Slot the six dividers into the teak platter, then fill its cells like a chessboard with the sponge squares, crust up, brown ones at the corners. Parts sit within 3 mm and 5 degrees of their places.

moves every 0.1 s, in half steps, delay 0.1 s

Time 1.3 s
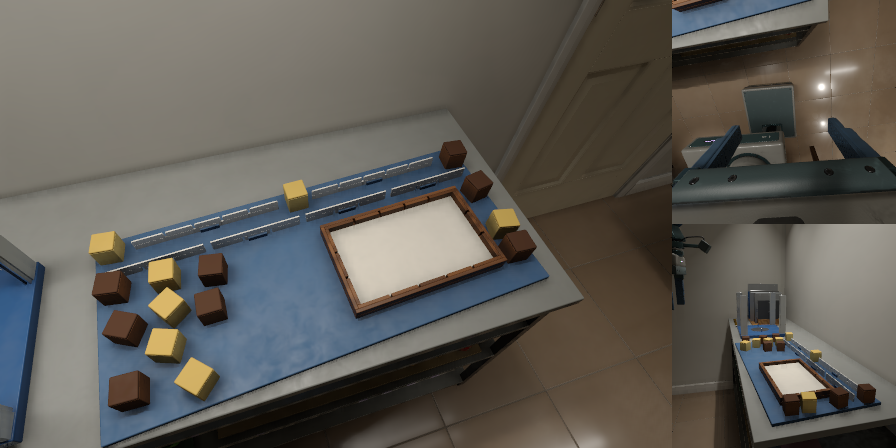C555 R598591271500600499598500522110e589507188

hold
B500500503
B502500511
B504500523
R498500501 B505500535
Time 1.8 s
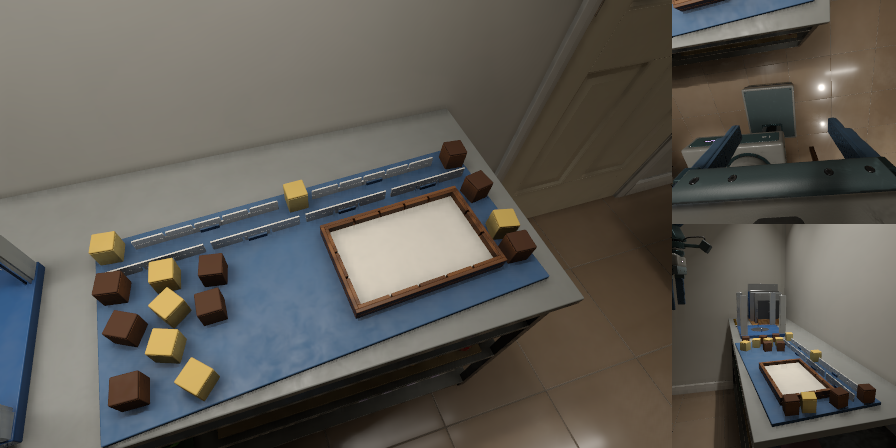C555 R596591272500600499597500524110e589507188

B507500545
B508500554
B510501563
B511501570
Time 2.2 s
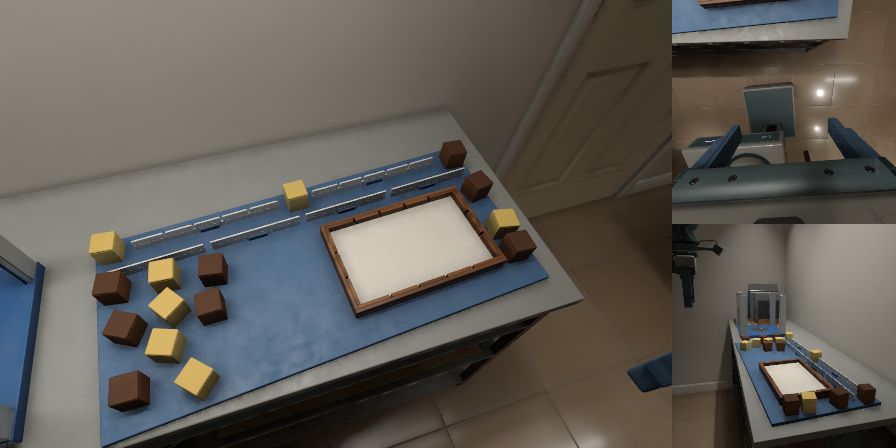C555 R583591276500600499593500536110e587507191

B512501575
R498500501 B512501579
B513501582
R499500498 B513501584
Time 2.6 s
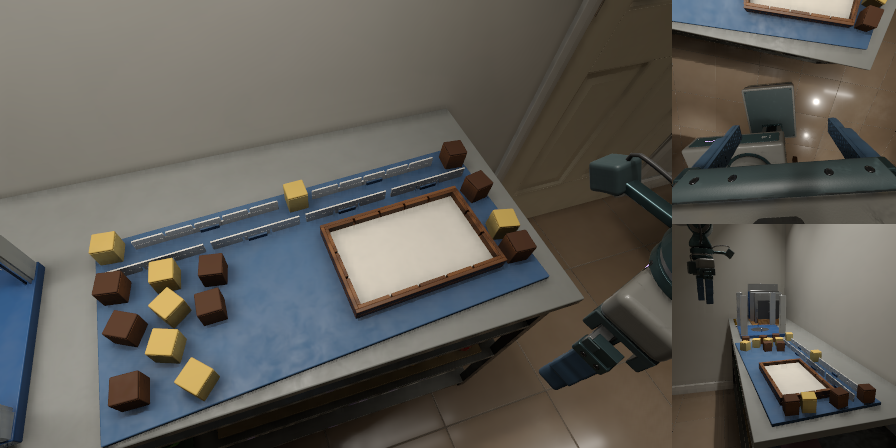C555 R561591279500600499583500556110e583507197

B513501583
B512501581
B512501576
B511501571
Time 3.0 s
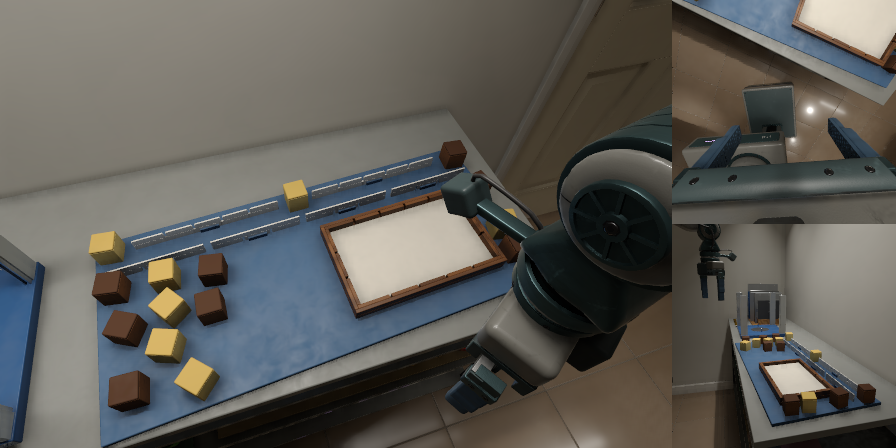C555 R537591276501600499567500574110e578507203

B510501564
B509501556
B507501546
R501500502 B506501536
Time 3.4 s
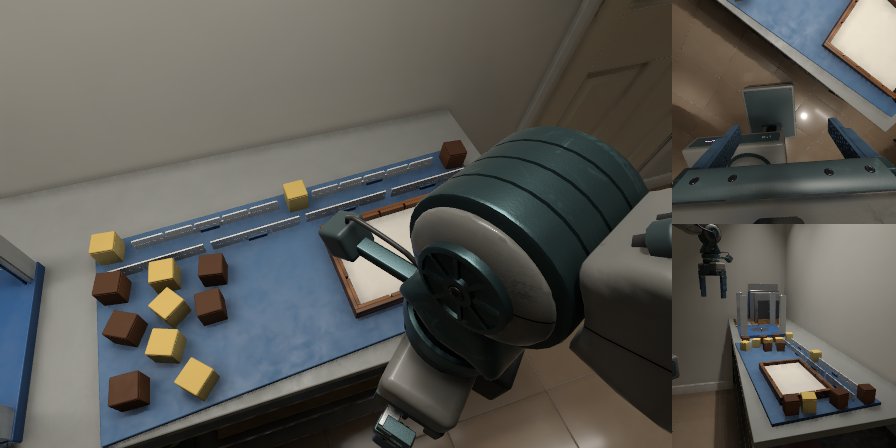C555 R519591271501600500553500585110e573507206

B504501525
B502500514
R501500502 B501500502
B503500491
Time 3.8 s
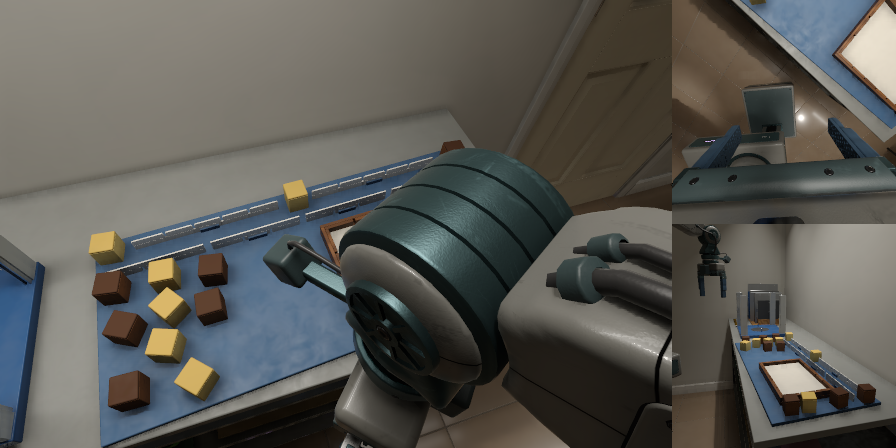C555 R514591268501600500547500588110e571507207

B508500478
B513500465
B517500453
B521499443
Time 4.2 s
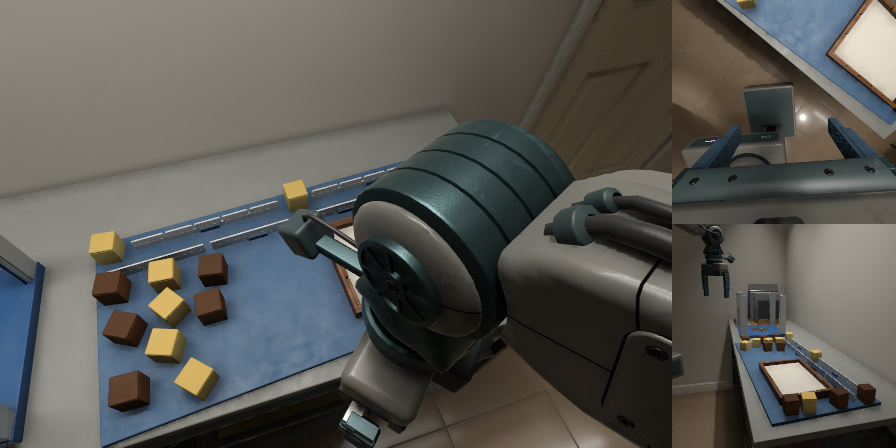C555 R515591273501600500552500586110e569507208

R501500502 B524499434
B527498427
B529498422
B530498417
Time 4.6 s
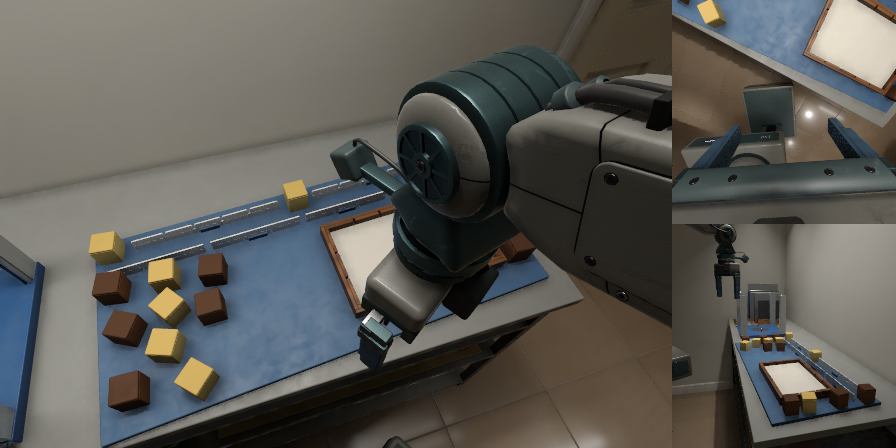C555 R522591288501600500568500573110e563507213

B531498416
B531497415
B531497417
B529498422
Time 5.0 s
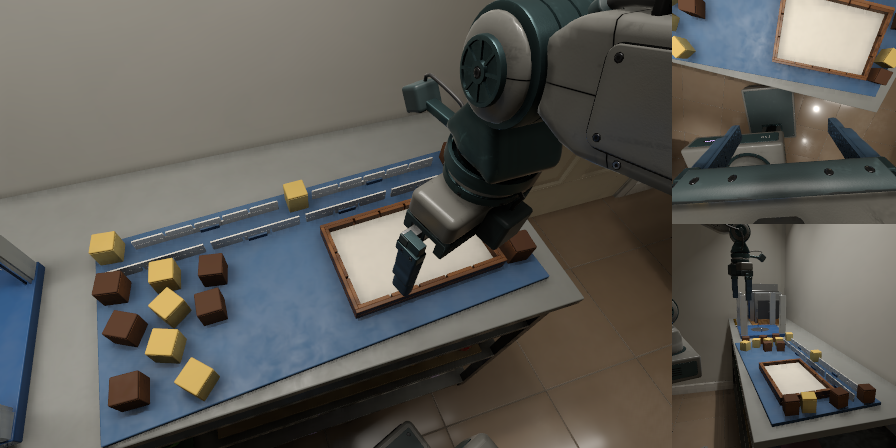C555 R534591304501600499583500555110e556507222

B527498429
B524498436
B521498444
B517499456
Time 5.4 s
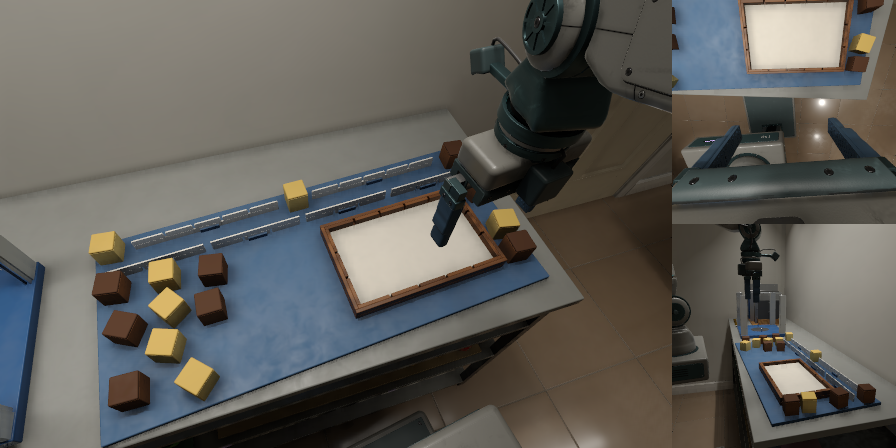C555 R546591314500600499592500539110e552507230

B513499468
B508499480
R499500498 B503499491
hold
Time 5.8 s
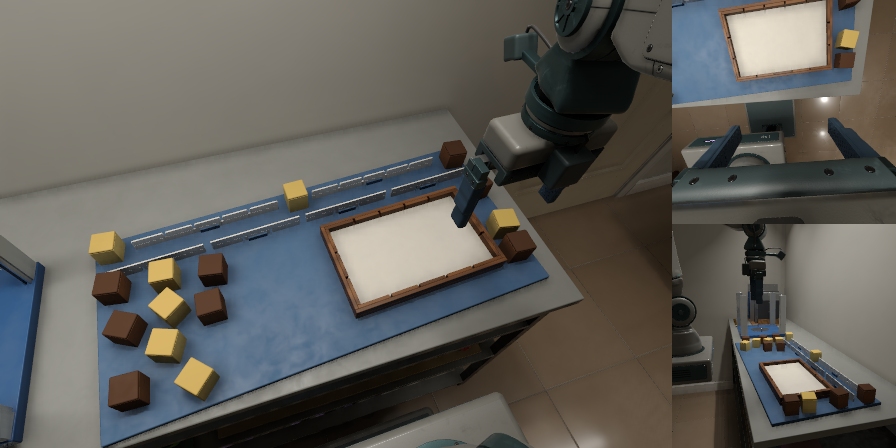C555 R553591319500600499596500529110e550507235

hold
hold
hold
hold
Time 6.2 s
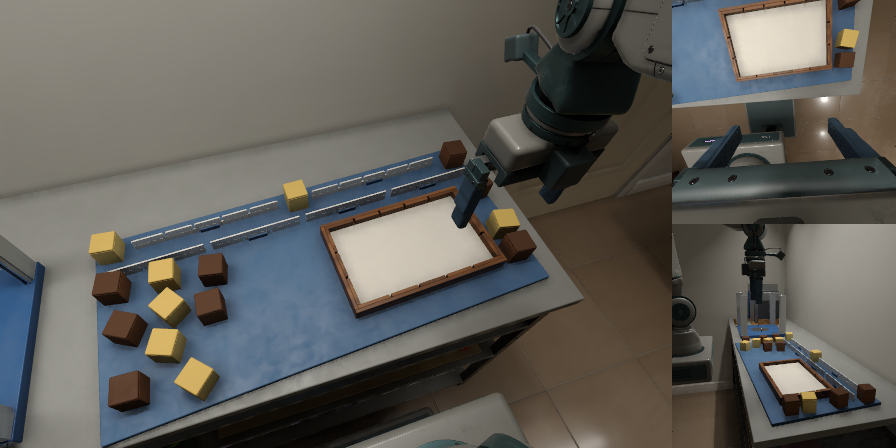C555 R553591319500600499596500529110e550508235

R479500509500506500460 B500500500
R454500520500512500460
R424500531500518500460
R405500539500524500500
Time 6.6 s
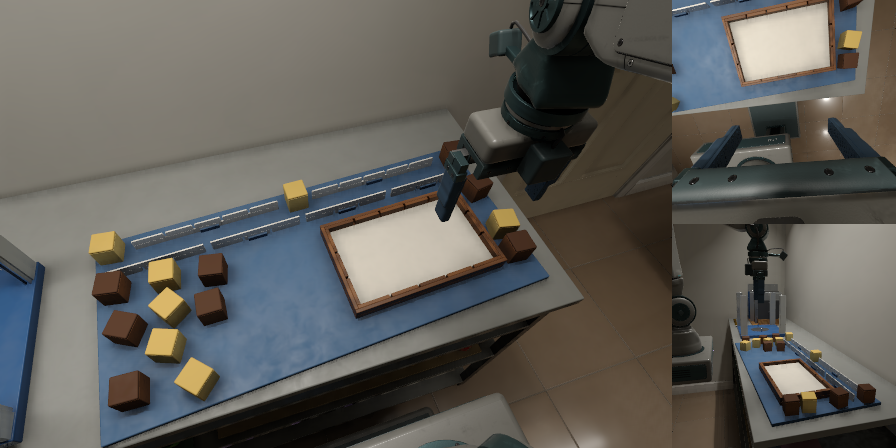C555 R547591321500600499597500524110e549507237

R395500542500528500500
R392500545501528502460
R392500545501528502460
R392500545501528502460
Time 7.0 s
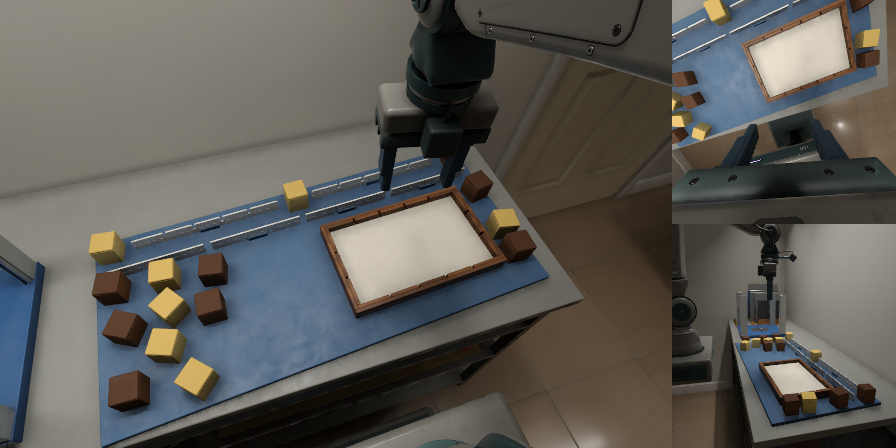C555 R525591330501600499600499504053e542506247

R392500545501528502483
R393500543501526502500
R393500543500526500500
R393500543500528500500
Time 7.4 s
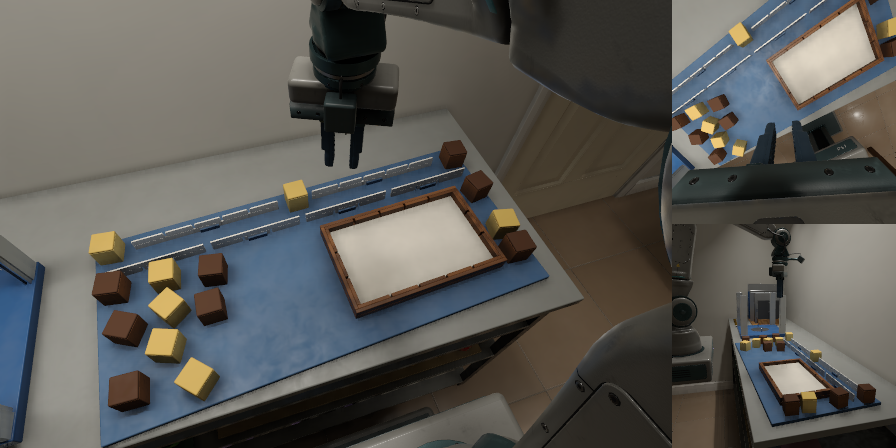C555 R503591339501600499599499484020e531508258

R390500543501528502500
R393500543501528502500
R393500543501528502500
R393500543501528502500
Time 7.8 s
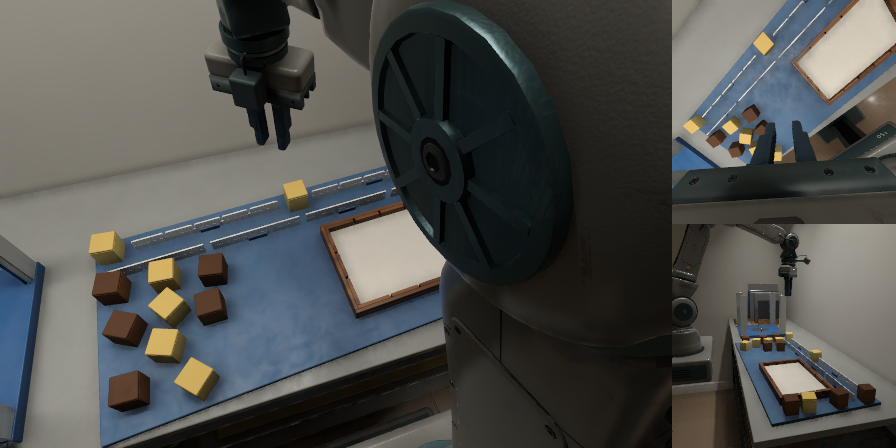C555 R480591348501600499593499464020e518512270

R392500542501526502500e424544549
R393500543500526500500
R393508543500528500500
R399520541501528502500
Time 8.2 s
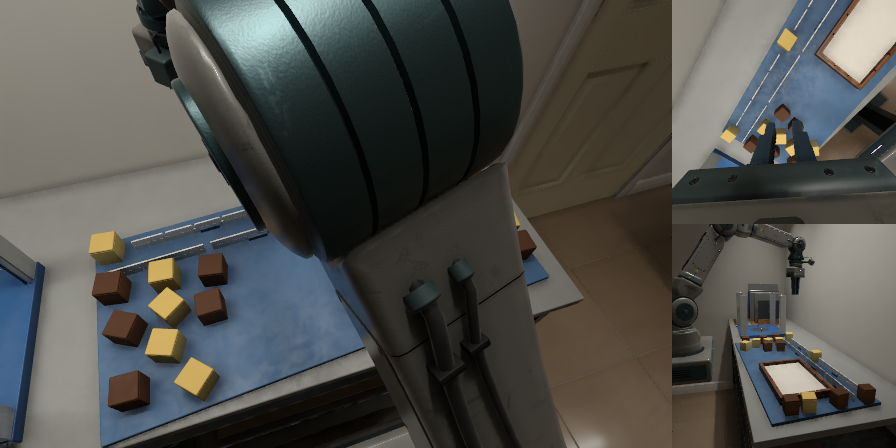C555 R458591357501600499584498446020e502522280

R417550534501528502500
R435580528501528502500
R455602521501528502500
R470608514501528502500
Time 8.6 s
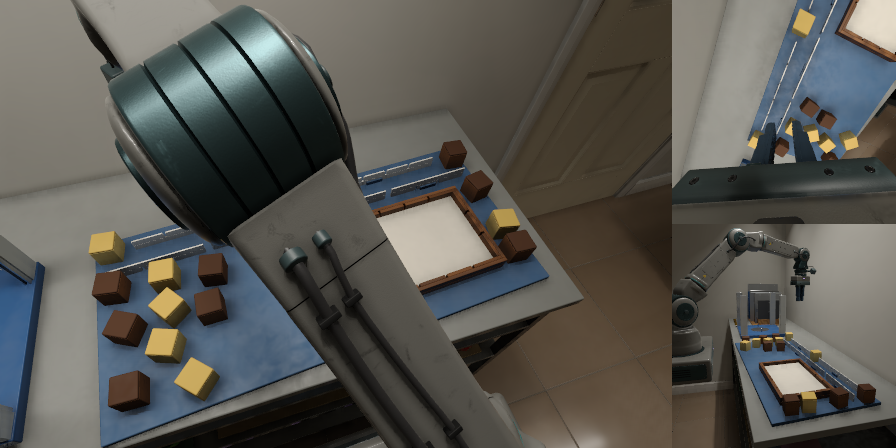C555 R441604364501600499571499430020e489535290

R482612510501528502500
R485614507501526502500
R489614506500526500500
R493614504500528500500
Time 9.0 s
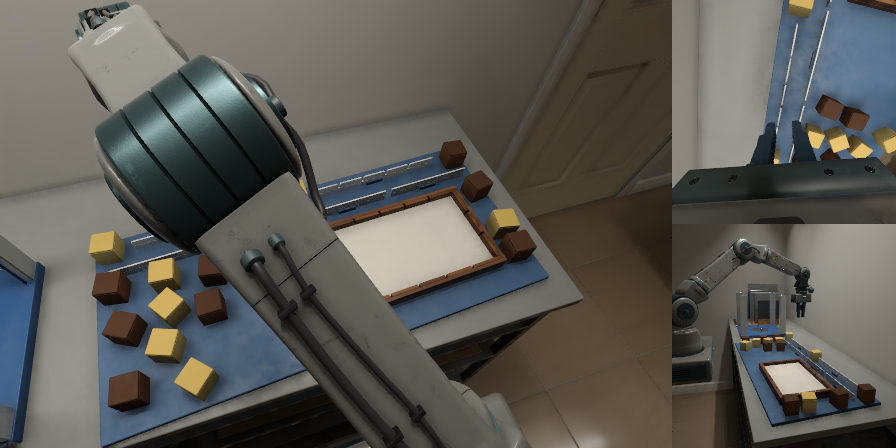C555 R437627366501600499556499417020e482543294

R496614501501528502500
R496610501501526502500
R498588501500522500500
R501564502500516500500
